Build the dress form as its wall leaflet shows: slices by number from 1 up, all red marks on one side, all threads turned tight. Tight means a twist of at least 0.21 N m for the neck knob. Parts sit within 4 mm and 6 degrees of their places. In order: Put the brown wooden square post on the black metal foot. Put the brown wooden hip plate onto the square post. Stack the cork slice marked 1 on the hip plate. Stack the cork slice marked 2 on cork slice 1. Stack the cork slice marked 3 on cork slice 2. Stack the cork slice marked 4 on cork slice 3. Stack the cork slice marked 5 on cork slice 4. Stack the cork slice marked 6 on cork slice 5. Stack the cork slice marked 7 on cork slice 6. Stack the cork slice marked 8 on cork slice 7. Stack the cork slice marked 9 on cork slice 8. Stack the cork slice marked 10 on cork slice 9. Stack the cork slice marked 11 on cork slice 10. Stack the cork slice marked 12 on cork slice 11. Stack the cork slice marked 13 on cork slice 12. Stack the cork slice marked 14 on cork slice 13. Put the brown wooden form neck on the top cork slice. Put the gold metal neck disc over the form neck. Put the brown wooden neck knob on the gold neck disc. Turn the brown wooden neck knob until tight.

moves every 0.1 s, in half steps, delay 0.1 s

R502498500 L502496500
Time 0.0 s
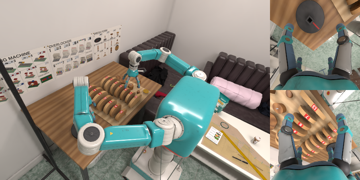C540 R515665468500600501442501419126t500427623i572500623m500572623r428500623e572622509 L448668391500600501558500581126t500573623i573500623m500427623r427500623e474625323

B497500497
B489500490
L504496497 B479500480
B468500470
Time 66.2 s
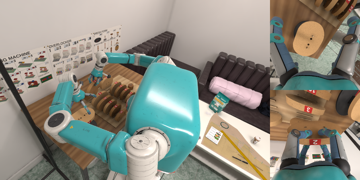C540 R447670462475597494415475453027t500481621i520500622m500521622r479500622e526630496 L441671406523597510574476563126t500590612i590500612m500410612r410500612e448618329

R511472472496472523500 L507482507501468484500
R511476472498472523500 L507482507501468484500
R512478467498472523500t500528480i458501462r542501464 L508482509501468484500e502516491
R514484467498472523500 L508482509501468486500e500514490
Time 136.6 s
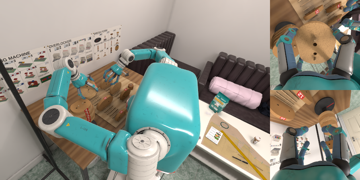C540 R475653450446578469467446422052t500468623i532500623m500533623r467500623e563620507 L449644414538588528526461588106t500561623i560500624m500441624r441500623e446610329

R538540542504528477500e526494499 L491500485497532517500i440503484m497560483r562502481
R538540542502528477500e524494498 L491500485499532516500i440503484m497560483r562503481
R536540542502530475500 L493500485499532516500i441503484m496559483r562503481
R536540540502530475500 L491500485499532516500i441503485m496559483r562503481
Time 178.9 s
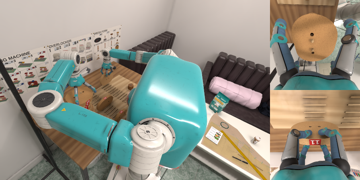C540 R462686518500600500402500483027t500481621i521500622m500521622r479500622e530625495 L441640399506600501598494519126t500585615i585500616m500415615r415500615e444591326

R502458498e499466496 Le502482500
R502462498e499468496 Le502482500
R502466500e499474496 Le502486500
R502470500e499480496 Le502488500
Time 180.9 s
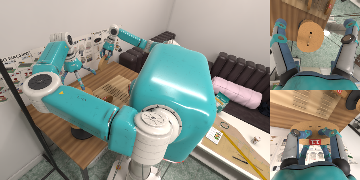C540 R461634500472596492419472449027t500481621i521500622m500521622r479500622e544607501 L443619403522597506583478552126t500585615i585500616m500415615r415500615e445575329

R502424445496472523500 L506486509499468486500
R501432439498470523500 L506488511499468486500
R500444435498470525500 L506488511501468486500
R501458427496470525500 L508488509501468486500
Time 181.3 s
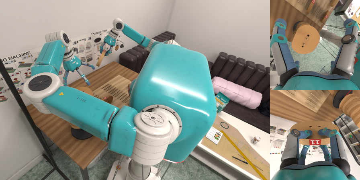C540 R461621488459590484436460435027t500481621i521500622m500521622r479500622e547606502 L444617405529595512567471568126t500585615i585500616m500415615r415500615e445576329

R502468420496472523500 L508486509499468486500
R501480416496472523500t500529480i458501463m501457462r542501462 L508488511499468486500
R500490413496470525500i458501463m501457462r542501462 L506488511501468486500
R501498408498470525500i458501463m501457462r542501462 L506488509501468486500
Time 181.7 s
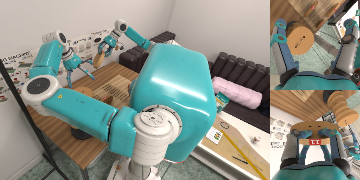C540 R460614468448580470464448423027t500481621i521500622m500521622r479500622e547610501 L445615408537591521541464583126t500585615i585500616m500415615r415500615e445577328

R501500406498470525500i458501462m501457461r542501461 L508486509499468486500
R501500406496470525500i458501462m501457461r542501461e487544472 L508486511499468486500
R501502408496472523500i458501462m501457461r542501461 L508488511501468486500
R499502409496472523500i458501462m501457461r542501461 L508488509502470487500
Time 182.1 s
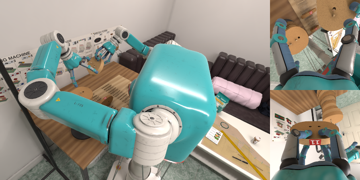C540 R460614448442569456493442419027t500481621i521500622m500521622r479500622e545618496 L446612411540586531515460591126t500585615i585500616m500415615r415500615e444579325

R500502411498472523500i458501462m501457461r542501461 L508488509500472488500
R502502420498476521500i458501462m501457461r542501461 L508490509500478490500
R501500437499480516500i458501462m502457461r542501461 L507492507501482492500
R501498463499488508500i458501462m502457461r542501461
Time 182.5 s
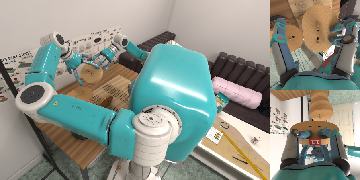C540 R459616429442559444518442421027t500481621i521500622m500521622r479500622e541625490 L448610413541583539494460591126t500585615i585500616m500415615r415500615e443580323

Ri458501462m502457461r542501461
Ri458501462m502457461r542501461 L502496500500500500500
Ri458501462m502457461r542501461
R502498500i458501462m502457461r542501461
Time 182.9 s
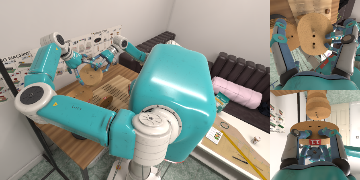C540 R459615426443558442522442421027t500481621i521500622m500521622r479500622e539626488 L448610414541582540491460591126t500585615i585500616m500415615r415500615e443580322

Ri458501462m502457461r542501461
R502498500498500502500i458501462m502457461r542501461 L507506503502500500500
Ri458501462m502457461r542501461 L514522510504500497500
R502496500500500500500t500529481i458501462m502457461r542501461 L521532514504500497500
Ri458501462m502457461r542501461 L524534518
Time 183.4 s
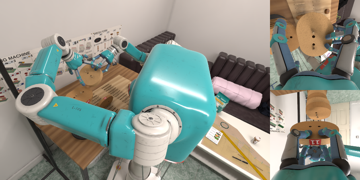C540 R459616426442557442522442422027t500481621i521500622m500521622r479500622e540627488 L449613415541581541490459591126t500585615i585500616m500415615r415500615e443582322

Ri458501462m502457461r542501461 L519532517502500500500
Ri458502462m502457461r542501461 L515524514502500500500
Ri458502462m502457461r542501461 L512514508
Ri458502462m502457461r542502461
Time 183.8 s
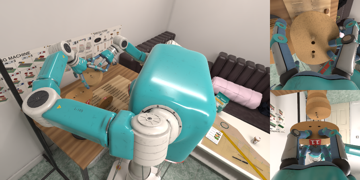C540 R459616426443557442522442421027t500481621i521500622m500521622r479500622e540627488 L452619418542580542490457590126t500585615i585500616m500415615r415500615e444587324

Ri458502462m502457461r542502461
Ri457502462m502457461r542502461 L502498500
Ri457502462m502457461r542502461
Ri457502462m502457461r542502461
Ri457502462m502457461r542502461 Lt500498502i495500503m500503502r504500502
Ri457502462m502457461r542502461 L502498500t500497503i494500504m500504503r504500503
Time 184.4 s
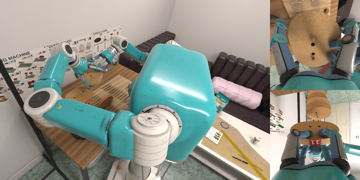C540 R459616426442557442522442421027t500481621i521500622m500521622r479500622e540627488 L453621419542580543490457590126t500585615i585500616m500415615r415500615e445587325

Ri457502462m502457461r542502461 Lt500496503i494500504r504500503
Ri457502462m502457461r542502461 Lt500495503i495500503m500504502r503500502
Ri457502462m502457461r542502461 Lt500495503i499500500m500504503r505500503
Rt501528481i457502462m502457461r542502461 L504498499t500496503m500504503
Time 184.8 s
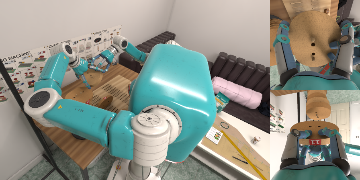C540 R459616426443558442522442421027t500481621i521500622m500521622r479500622e540627488 L453621419542580543490457590126t500580619i580500619m500420618r419500618e445587325

Ri457502462m502457460r542502461 Lt500497502r504500503
Ri457502462m502457460r542502461 L502498500t500496502i501500500m500503502r504500503
Ri457502462m502457460r542502461 Lt500501499i501500500m500501500r505500503
Ri457502462m502457460r542502461 Lr507500502
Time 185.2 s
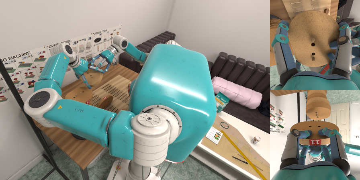C540 R459616426443558442522442421027t500481621i521500622m500521622r479500622e540627488 L453621419542580543490457590126t500577621i581500618m500421620r424500622e445588325

Rt501528482i457502462m502457461r542502461 Lt500493502i489500504m500513505r512500504
Rt500522487i464502474m502464473r535502473 Lt500476507i464500509m500538508r538500506
R504496499t500508497i486501494m501486494r514501494 Lt500460506i441500505m500562502r562500499
R504494499t500499500i501500500m500501500r499500500 Lt500455504i436500500m500568497r569500493
R506494501t500498500i502500500m500502500r498500500 Li438500500m500565497r567500493
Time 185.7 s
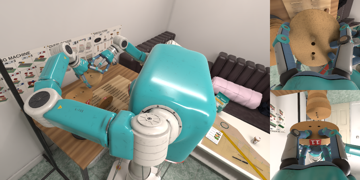C540 R459616426442558442522442421027t500480621i521500622m500521622r479500622e540627488 L454621419542580543490457590126t500576621i576500620m500427622r430500623e445588325

R509492504t500498500i503500500m500503500r497500500 Li439500500m500564497
R519482517500502500500t500497500i503500500m500503500r497500500
R532478533502504498500t500492500i508500500m500509500r492500500e529490515 Li440501500m499563497r567501493
R539502544502512489500t500491500i508500500r492500500e546496516
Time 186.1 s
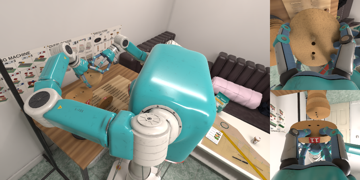C540 R461614428442557442521442421036t500476622i525500623m500525623r475500623e542626490 L453621419542580543490457590126t500576620i575500620m500428622r431500624e445588325

R540532550501522482500t500494500i506500500m500506500 L502496500500502500500t500454505i440501501m499563497r567501493
R536550550502526477500t500498500m500502500r498500500 L499496496501508504500i440502501m499563497r567501493
R531556547502528477500t500500501 L496496491500516510500t500453505i441502501m499563497r567502493
R526558542502530477500 L493500485498524513500i441502501m499563497r567502493
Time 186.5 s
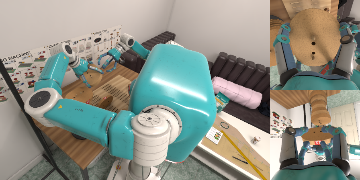C540 R469620439442565451503442419051t500468622i532500623m500532623r468500623e553625493 L453621419542580542493457590126t500577620i575500620m500428622r431500624e445587325

R523560538502528475500 L491500485499530514500i441502501m498563497r567502493
R518560533504528475500e525510493 L491500485499532516500i441503501m498563497r567503493
R513560524504528475500 L491500485497532517500i441503501m498563498r567503493
R503560514504528475500 L491500483497532519500i441503501m498562498r567503493
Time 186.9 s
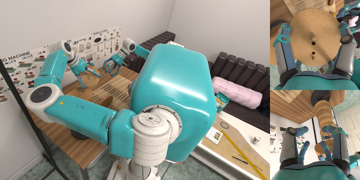C540 R474633448445576465474445421051t500468623i532500623m500532623r468500623e562626492 L451622415541585532517458589126t500577620i575500620m500428622r431500624e445585327

R496560509504528477500 L489500484499532518500i441503501m498562498r567503493
R493558505502530477500 L489500484499532516500t500452505i441504501m498562498r567504493
R492558501502530477500 L491500483497532517500i441504501m497562498r567504493
R492558501504528477500 L491500483497534517500i441504501m497562498r567504493
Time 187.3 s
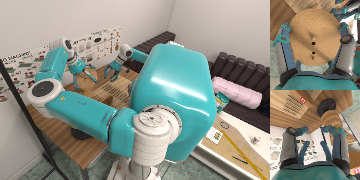C540 R474647451453586478448453429051t500468623i532500623m500532623r468500623e560629490 L448623412536591521544464582126t500577620i575500620m500428622r431500624e446581329

R492556503504528475500 L491500485499534516500i442504501m497562498r567504493
R491556504502528475500 L493500485499532518500i442505501m497562498r567504493
R490556502502528477500e468524471 L493500483497532519500i442505501m497561498r568505493
R490556502504528477500e468524469 L491500483497532517500i442505501m497561498r568505493
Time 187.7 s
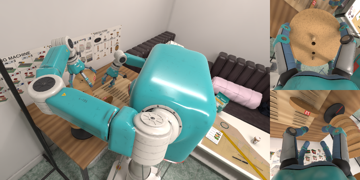C540 R472661452466593488426466442051t500468623i532500623m500532623r468500623e553634485 L446624408527596512568472568126t500577620i575500620m500428622r431500624e446579330

R491558504504528477500 L491500485499532516500i442505501m497561498r568505492
R491556504502528477500 L491500483499532516500t499451504i443505501m497561498r568505492
R492556503502528477500 L491500483497532517500i443505501m497560498r568505492
R492554503502528477500 L493500483497532517500i443506501m497560498r568505492
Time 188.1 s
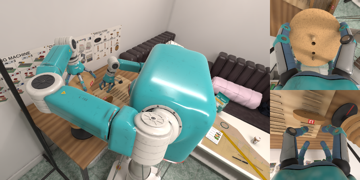C540 R470674453482598496410482460051t500468623i532500623m500532623r468500623e546638479 L443625404517599505585483549126t500577620i575500620m500428622r431500624e445576330

R492550503502526479500 L493504483499530516500i443506501m497560498r568505492
R492544501503520483500 L493516485499528516500i443506502m496560499r568506493
R494534501502516487500 L494526487499524514500i443506502m496560499r568506493
R498516500501508494500 L496536491499516508500t499451504i444506501m496559499r568506492
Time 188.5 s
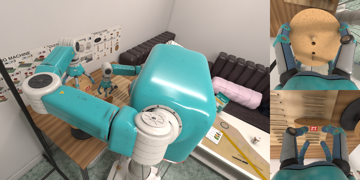C540 R468686454497600499403497478051t500468623i532500623m500532623r468500623e539640473 L441627401504600501596496528126t500576620i575500620m500428622r431500624e445575328

L499540494501508504500i444506502m496559499r568506492
R502498500 L502526498t499450504i444506502m496559499r568506492
Lt499450504i444506502m496559499r568506492
Lt499450504i444507502m496558499r568506492
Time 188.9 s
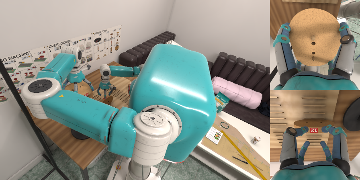C540 R467689454500600500402500481051t500468623i532500623m500532623r468500623e538640472 L440634399500600500598500520126t500576620i575500620m500428622r431500624e444579326

Lt499450504i445507502m496558499r568506492
R502500500500502500500 Lt499450504i445507502m496558500r568507492
R500518502 L501502496500498498500t499450504i445507502m496558500r568507492
R501536504 L501506496t499450504i445507502m496557500r568507492
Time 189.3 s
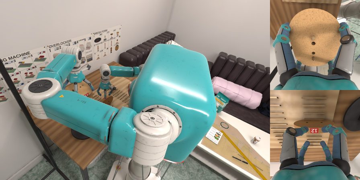C540 R468689454500600500402500482051t500468623i532500623m500532623r468500623e538641472 L440635400500600500598500521126t500576620i575500620m500428622r431500624e444579326

R501546504502502502500 L501508496502498498500t499450504i445507502m496557500r568507492
R500544502 L502508498t499449504i446507502m496557500r568507492
R502536500 L502508500t499449504i446508502m495556500r568507492
R502526500 L502508502t499449504i446508502m495556500r568507492
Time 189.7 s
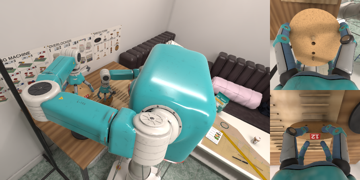C540 R467700455499600501401500483051t500468623i532500623m500532623r468500623e538642470 L440637399502600501598498522126t500576620i575500620m500428622r431500624e444580326

R502512500 L502508502t499449504i446508502m495556500r568507492
R502502500 L500508500t499449504i446508503m495556501r568508492
L502508500t499449504i447508503m495555501r568508492
L502506500t499449504i447508503m495555501r568508492
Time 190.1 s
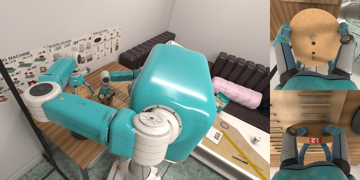C540 R467703455499600501401500483051t500468623i532500623m500532623r468500623e538643469 L439640399502600501598498522126t500576620i575500620m500428622r431500624e444582326

L502502500t499449504i447508503m495555501r568508492
L504500497t499449504i447509503m495555501r568508492
Lt499449504i447509503m495554501r568508492
Lt499448504i448509503m495554501r568508492
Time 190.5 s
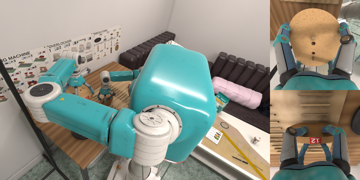C540 R467703455499600501401499483051t500468623i532500623m500532623r468500623e538643469 L440640399501600501598499522126t500576620i575500620m500428622r431500624e444582326

Lt499448504i448509503m495554501r569508492
Lt499448504i448509503m495554502r569508492
Rt500504500i497500500m500496500r503500500 Lt499460507i461503506m497541505r554503500
Rt500505500i496500500m500495500r504500500 Lt500487504i487502504m499514504r518503504
Rt500505500r504500500 L502498500t500501500i501500500m500499500r499500500
Rt500505500i496500500m500495500r504500500 L502494500t500502500i501500500m500499500r498500500
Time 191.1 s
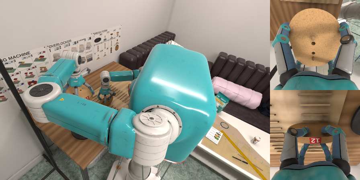C540 R467703455499600501401499483045t500471623i530500623m500529623r470500623e538643469 L440640399501600501598499522126t500577620i576500620m500427622r430500623e444582326

Rt500505500i496500500m500495500r504500500 L502492500t500502500i502500501m500498500r498500500
Rt500505500i496500500m500495500r504500500 L502492500t500502499i502500500m500497499r498500499
Rt500505500i496500500m500495500r504500500 L502492498t500507495i508500495m500490494r489500493
Rt500501500i496500500m500495500r504500500 Lt500506496i506500496m500492495r488500493
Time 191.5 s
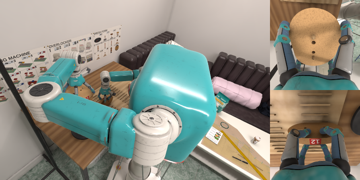C540 R467703455499600501401499483034t500477623i526500623m500524623r475500623e538643469 L440640399502600501598498522126t500581619i580500619m500423621r426500623e444582326

Ri496500500m500501500r499500500 Lt500502497i504500497r492500495
Rt500503499i499500500m500498499r501500500 Lt500499500i500500499
Rt500517492i481500491m500479489r520500490
R502494500t500529483i465500477m500462474r537500476 L502494500t500498501i499500500m500501500
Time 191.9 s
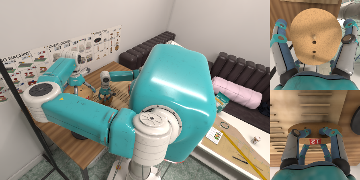C540 R467703455499600501401499483032t500478624i523500623m500523623r476500623e538643469 L440639399502600501598498522126t500585616i584500616m500416616r417500616e444582326

R502476500t500534474i458500463m500455460r544500462 L502476500t500493504i492500504m500509504r508500504
R503454506i459500464m500457462r542500464 L500454500t500497502i499500502m500502502r502500502
R516436521 L500432502500496498500t500495503i494500504m500507504r508500504e499470504
R527424538500498500500t500532476 L502418502499492496500t500486505i479500507m500522507r522500507e500468502
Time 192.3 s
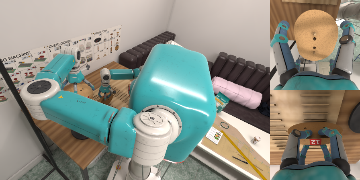C540 R468698456499600501401499483026t500481622i521500622m500521622r478500622e539642470 L440635399502600501598498522126t500580618i581500618m500420618r420500619e444579326

R529412537499494504500e530476539 L505430505501482492500t500502499i501500499m500498499r498500499
R521402525498488511500 L508452511502474487500i507500497
R511400504499482514500 L508472511501470484500
R499394492499478518500e501464540 L506476511501468486500
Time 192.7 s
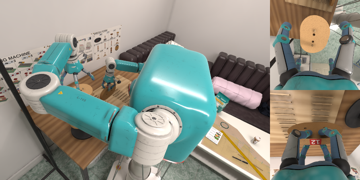C540 R473676463494600500403494476026t500481622i521500622m500521622r478500622e545638479 L441620401510600502592490537126t500580619i579500619m500421619r422500620e444574327

R495396483497476519500e494444556 L506484511501468486500
R496394480497474519500e490438555 L508484511501468484500
R497396482497474519500e489448541 L508484511501468484500
R494394481498474521500e489442539 L508484509501468486500
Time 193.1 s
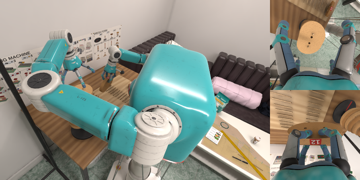C540 R471654459479598496411480459026t500481622i521500622m500521622r478500622e544627489 L442616403521598507579479558126t500582617i581500618m500419618r419500618e445574329

R494394481498476521500e488444535 L506484509501468486500
R495396483498476521500 L506484509501468484500
R494398481498474521500 L508484511501468484500
R494400479498472523500 L508484509501468486500
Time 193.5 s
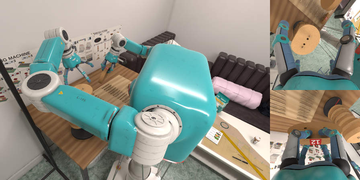C540 R470631455466593490425466443026t500481622i521500622m500521622r478500622e541616496 L443613406530594514559470575126t500582618i581500618m500419618r419500618e445574329

R491412475496472523500 L506484509501468486500
R491428471496472523500 L508484509503468483500
R490446467498472523500 L508484509501468484500
R488460466498472525500 L508484509501470486500
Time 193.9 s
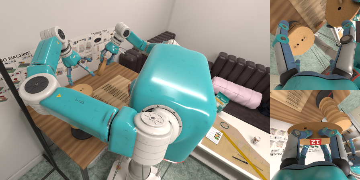C540 R467614449454586479446454430026t500481622i521500622m500521622r478500622e537610498 L445610408536590523535464587126t500582618i581500618m500419618r419500618e444576327

R487476464498470525500 L508484511501470486500
R487490464498470523500e497530484 L508484511501468486500
R487498462496472523500e501534482 L508484509501470486500
R487502462496472523500t500531477i459501463 L507484507501474486500
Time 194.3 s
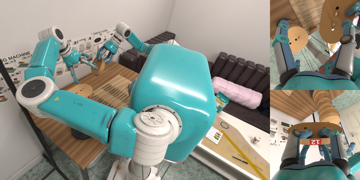C540 R464610440445577466472445421026t500481622i521500622m500521622r478500622e535613496 L446607411540586533509460591126t500582618i581500618m500419618r419500618e443577325

R487502462498472525500 L507486507502478489500
R487504462498472525500 L507490507501482492500
R487502462496474523500 L505494503501490496500
R487502464496476521500
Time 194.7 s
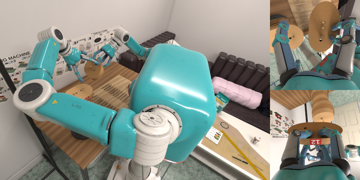C540 R460611431442566453500442419026t500481622i521500622m500521622r478500622e536619493 L447605413541582540491460591126t500582618i581500618m500419618r419500618e443578322

R488502468497478519500 L502496500500500500500
R491500473499480516500 L502496500
R497498484500488510500
R501498496
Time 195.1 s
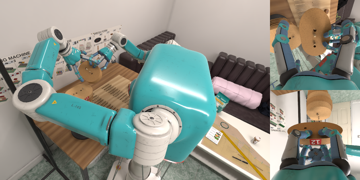C540 R457611425442557442521442421026t500481622i521500622m500521622r479500622e536623489 L447605413541582541491460591126t500582618i581500618m500419618r419500618e443578322

hold
hold
Ri459501463r542501463 L509514504504500499500
L516532511506502499500
L521536514504502499500
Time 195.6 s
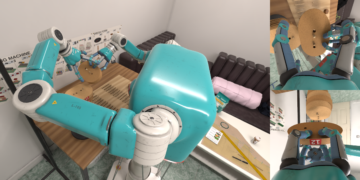C540 R457611425442557442522442421026t500481622i521500622m500521622r479500622e536624489 L448606413541581541491459591126t500582618i581500618m500419618r419500618e443579322

L519534517504500499500
L517526515
Ri458501462r542501463 L514520512
Ri458501462r542501463 L509510504
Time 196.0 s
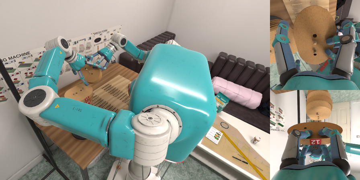C540 R457612425442557442521442421026t500481622i521500622m500521622r479500622e536624489 L451614417542580543491456589126t500582618i581500618m500419618r419500618e444584323

Ri458501462r542501463
Ri458501462r542501463
Ri458501462r542501463 L502496500
Ri458501462m499457462r542501463 Lt500495504i495500503m500504503r504500503
Ri458501462m499457462r542501463 Lt500494504i494500503m500505503r505500503
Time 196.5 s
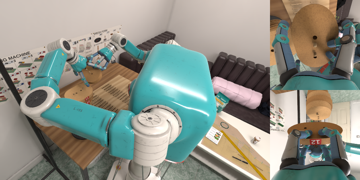C540 R457611425442557442521442421026t500481622i521500622m500521622r479500622e536624489 L452616418542580543491456589126t500582618i581500618m500419618r419500618e444585324

Ri458501462m499457462r542501463 L502498502t500494503i494500503m500506503r506500503
Ri458501462m499457462r542501463 Lt500495502i495500503m500507503r506500503
Rt500531478i458501462m499457462r542501463 Li496500502r505500502
Ri458501462m499457462r542501463 Li496500502r504500502
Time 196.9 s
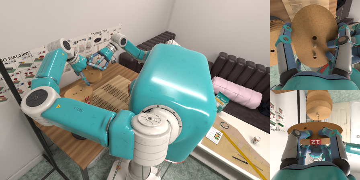C540 R457612425442557442521442421026t500481622i521500622m500521622r479500622e536624489 L452616418542580543491456589126t500574622i575500622m500426622r426500622e444585324

Ri458501462m499457462r542502463 Lt500498501i501500500m500506501r503500501
Ri458502462m499457462r542502463 Lt500497501i501500500m500507501r502500501
Ri458502462m499457462r542502463 L504498499t500499501i499500501m500502501
Ri458502462m499457462r542502463 Lt500486504i472500506m500524505r526500505
Ri458502462m499457462r542502463 Lt500468505i446500504m500550502r552500502
Rt500525485i465502474m499464474r535502475 Lt500454501i430500494m500569491r569500492
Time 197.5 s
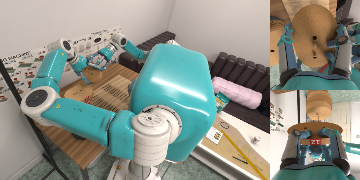C540 R457612425442557442521442421026t500481622i521500622m500521622r478500622e536624489 L452616418542580544491456589125t500570624i570500623m500431623r431500624e444585324

Rt500509496i486501494m500486494r514501494 Li433500494
R502494500t500499500i501500500m500501500r499500500 Lm500568490
R504494501t500498500i502500500m500502500r498500500 Lt500457501
R507490507t500498500i503500500m500503500r497500500
R520482521500502500500t500497500i504500500m500503500r497500500
R531480535500504498500t500491500i509500500m500509500r491500500
